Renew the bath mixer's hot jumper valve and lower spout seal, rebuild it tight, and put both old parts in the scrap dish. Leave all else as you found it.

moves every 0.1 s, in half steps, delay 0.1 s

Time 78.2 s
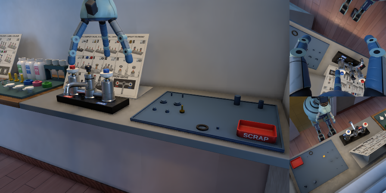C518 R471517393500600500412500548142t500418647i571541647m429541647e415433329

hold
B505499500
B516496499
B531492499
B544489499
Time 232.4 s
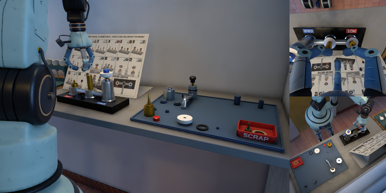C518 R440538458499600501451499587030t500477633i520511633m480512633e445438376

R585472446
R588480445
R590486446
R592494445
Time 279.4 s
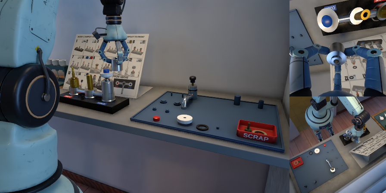C518 R467534464501600500464500593040t500469634i523513631m477514632e450442384

R398464508499490502500
R397464509500490500500
R399466510500490500500
R400468509499490502500
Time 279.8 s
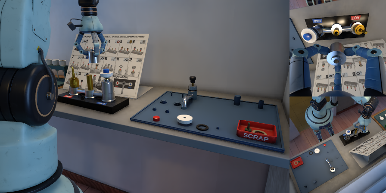C518 R444525466501600500457500590040t500469634i523513631m477514632e445440382

R409478509501492503500
R421492509501494503500
R443516506499496502500
R468544502m511493494
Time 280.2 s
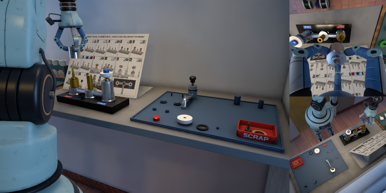C518 R426522468501600500452500587040t500469634i523513631m477514632e441440383

R488560500
R497562501
R500554500
R500540500
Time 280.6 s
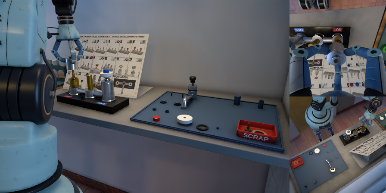C518 R423535468500600500451501587040t500469634i523513631m477514632e440442387

R502526501
R503516499
R500506500
R500502500
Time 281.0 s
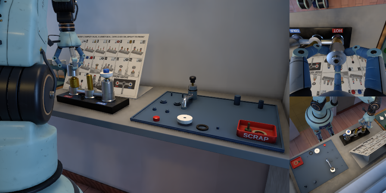C518 R423540468500600500451500587040t500469634i523513631m477514632e439443389

R500500500
hold
hold
R499512502
R499524506
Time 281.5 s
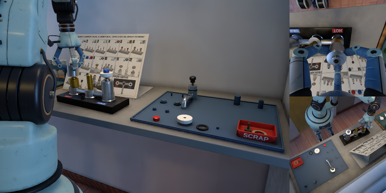C518 R423540469500600500451500587040t500469634i523513631m477514632e439443390

R500536504
R501542503
R500538500
R500530500
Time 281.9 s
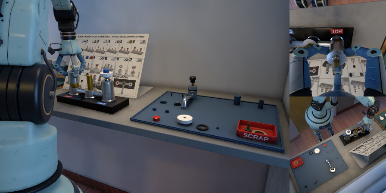C518 R423549469500600500451500587040t500468634i523513631m477513632e439445393

R500522500
R500514500t500508497i491494496m510492493
R500506500
hold
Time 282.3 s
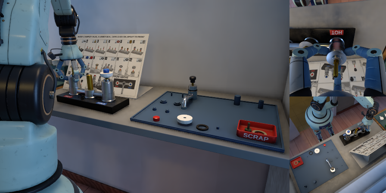C518 R423552469500600500451500587040t500468634i523513631m477513631e439446395

hold
Rt500504498i495497498m505496497
R500502500t500501500i499500500m501500500
Rt500498503i502501500m498501500
R500500500t500496505i504502500m497502501
R500488500t500494507i508504506m493504506
R500470500t500495504i508505507m492504507
R501448498t500500499i505503505m495503505
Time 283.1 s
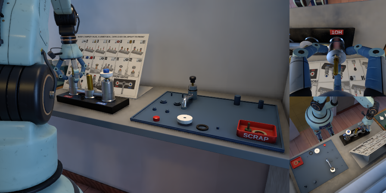C518 R423551469500600500451500587052t500462640i529516635m472516634e439446394

R501434498t500501499
R504428498t500502498
R509434493
R530448480500502500500
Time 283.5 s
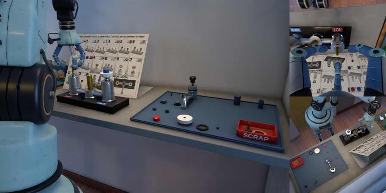C518 R423536469500600500451500587057t500463639i532518638m469518638e440443389

R555466465500504500500
R577482452500506500500
R587492447500506500500
R593496443498506499500
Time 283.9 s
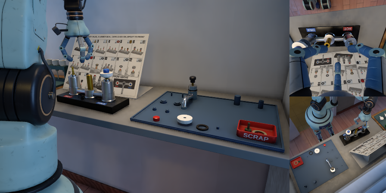C518 R437530461500600501454499589057t500464638i532518638m469518638e443439379

R594498442498508499500
R592500442498510499500
R591502444498510499500
R593506443498510499500
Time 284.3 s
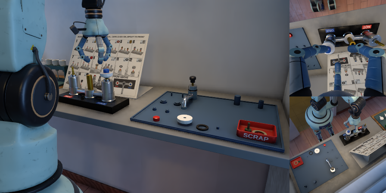C518 R457529448499600500460499592057t500464638i532518638m469518638e446435367

R593510443499510497500
R592514442499510497500
R593518443499510497500
R592522445498508499500
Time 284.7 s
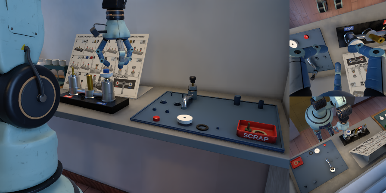C518 R477531435499600501467499594057t500464638i532518638m469518638e445434361

R590526446498510499500
R590532446499510497500
R589534448499508497500
R590534446497508498500
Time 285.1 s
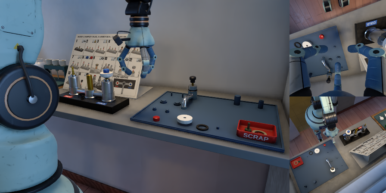C518 R497537423499600501473499596057t500464638i532518638m469518638e446434363

R591536447497510498500
R589538448499508497500
R586540448499508497500
R577542455499506497500
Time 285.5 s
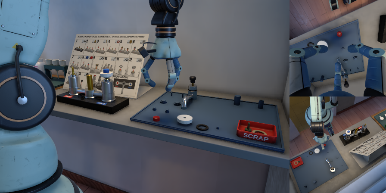C518 R516545411499600501480499598057t500464638i532518638m469518638e453437368

R565544464499504497500
R545544475498504499500
R525540485
R511532493499502497500
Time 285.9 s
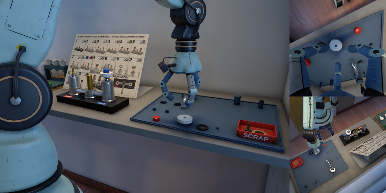C518 R528554403499600500483500599057t500464638i532518638m469518638e464440372

R504522498
R500512500
hold
hold
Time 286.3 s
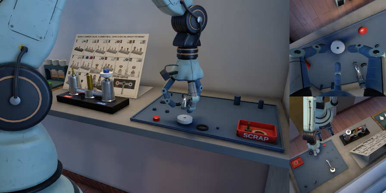C518 R529559403500600500484500599057t500464638i532518638m469518638e467442373

hold
R501512503
R501526503
R500538500
R500542500
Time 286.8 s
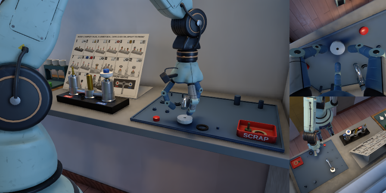C518 R529561403500600500484500599057t500464638i532518638m469518638e468442374

R500536500
R500526500
R500516500
R500510500
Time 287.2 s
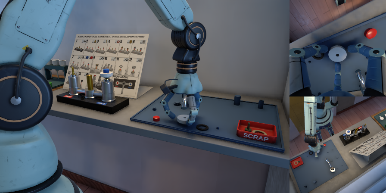C518 R529569403500600500484500599057t500464638i532518638m469518638e472445377

hold
R500502500
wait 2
Rt500504496i495498495m504498495
Rt500505495
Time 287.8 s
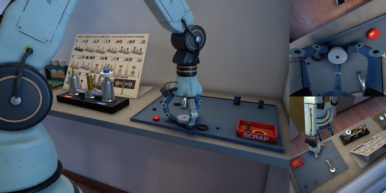C518 R529571403500600500484500599057t500464638i532518638m469518638e473445377

Rm504498496
Ri496498499m504498499
Rt500501499i497498499m503498499
Ri495497500m505497500
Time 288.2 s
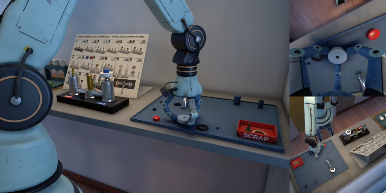C518 R529571403500600500484500599046t500468633i526515633m474516633e473445377

Rt500499502i497498498m503498498
Rt500503501i493496496m507496496
Rt500507499i489494493m511494493
Rt500508498
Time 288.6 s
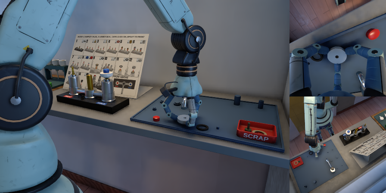C518 R529571403500600500484500599044t500467634i525514633m475514632e473445377

R500494500i490495495m510496495
R500480500m510496496
R494464503t500507497i491495496
R483450509500498500500
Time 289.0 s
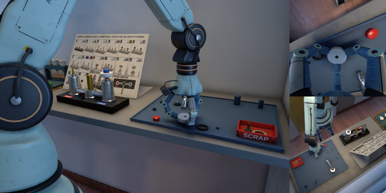C518 R529569403500600500484500599042t500469635i524513631m476513632e472445376

R466444519500496500500
R446444533500494500500
R429448542499494502500
R422454547499494502500
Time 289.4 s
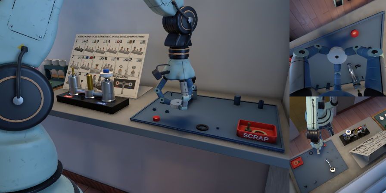C518 R522557407501600500481500598042t500469635i524513632m476513632e462440373

R418458549502492501500
R418460549502492501500
R418460549501492503500
R417460551501492503500t500508496m509496496
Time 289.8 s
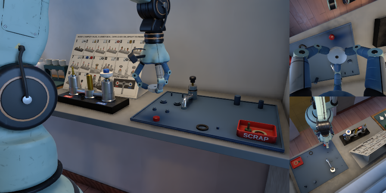C518 R504547418501600500476500597042t500469635i524513632m476513632e451436368

R416460553501492503500
R417460551501490503500
R417460551499490502500
R417460551499490502500
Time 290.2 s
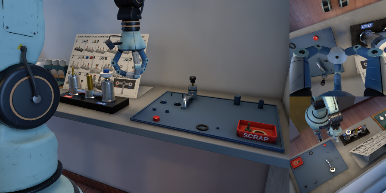C518 R486538429501600500470500595042t500470634i524514632m476514632e446434363

R416460553501490503500
R417462551501492503500
R416466553502492501500i491495497
R415470554502490501500
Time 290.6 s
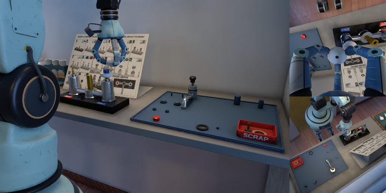C518 R468530441501600499463501593042t500470634i524514632m476514632e445434362

R412476555501490503500
R409482556501492503500
R409488556501492503500
R411494557501492503500
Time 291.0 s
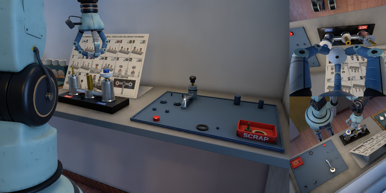C518 R446524454501600500456500590042t500470634i525514633m476514632e445436371

R414502556501494503500
R416512553501494503500
R431522543t500508496m508495497
R452532530502496501500
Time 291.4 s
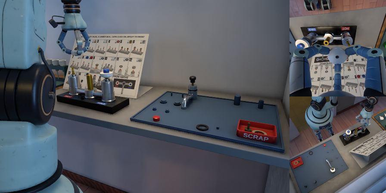C518 R430524464500600500453500588042t500470634i525514633m476514632e442439380

R474536517
R491530507
R499522502
R500514500
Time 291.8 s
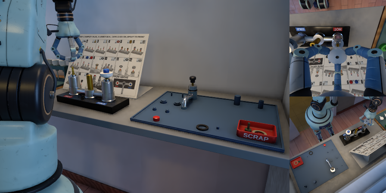C518 R423531469500600500451500587042t500470633i524514633m475514632e440442387

R500508500
hold
hold
hold
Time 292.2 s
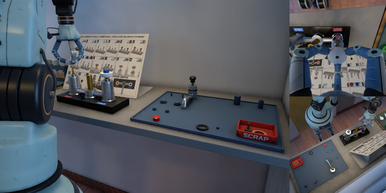C518 R423533469500600500451500587042t500470633i524514633m475514632e440442387

R500506500
R500514500
R500516500
R500516500
R500512500
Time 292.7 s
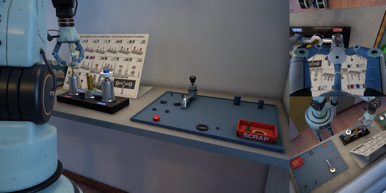C518 R423536469500600500451500587042t500470633i524515633m475514632e440442388

R500508500
R500504500
R500502500
hold
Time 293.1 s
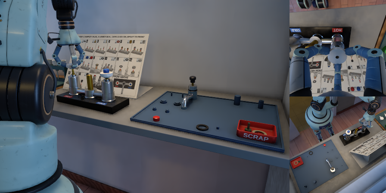C518 R423538469500600500451500587042t500470633i524515633m475514632e440442388

hold
R500508500
R500516500
R500520500
R500518500i492494496m509496497
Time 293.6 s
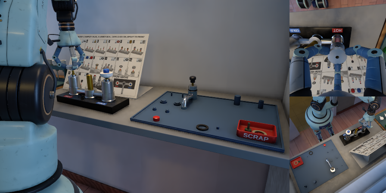C518 R423540469500600500451500587042t500470633i524515633m475514632e440443389

R502514501
R502510501
hold
hold
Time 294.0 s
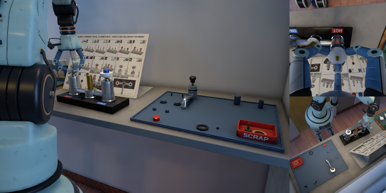C518 R423543469500600501451499587042t500470633i525514633m476515633e439443390

Rt500504498i496497499m505497499
R500502500t500500501i499500500m501500500
Rt500498500i502501500m498501500
R498500499t500496502i503502501m496502501
R498490499t500493505i507504505m493504505
R500474500t500494504i506503506m493503506
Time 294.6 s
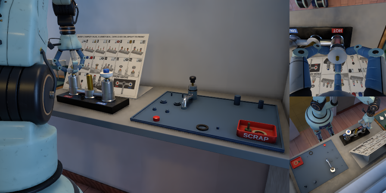C518 R423543469500600501451500587046t500468634i527516633m474516633e439443390

R503456499t500498502i504502504m496502504
R506446494i501500501m499500501
R522452483
R543464470
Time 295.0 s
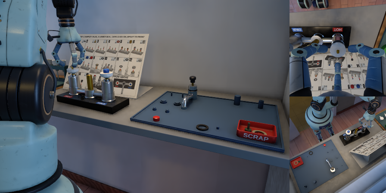C518 R424533468500600501451499587058t500464637i532519638m468519638e441441385

R566478455t500499501
R578488446
R583494442
R584498440498500499500
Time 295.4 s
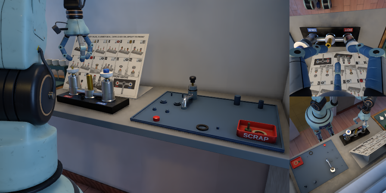C518 R437529459500600501451499587058t500464638i532518638m468519638e444437376

R584504440
R584506440
R585510441
R584516443
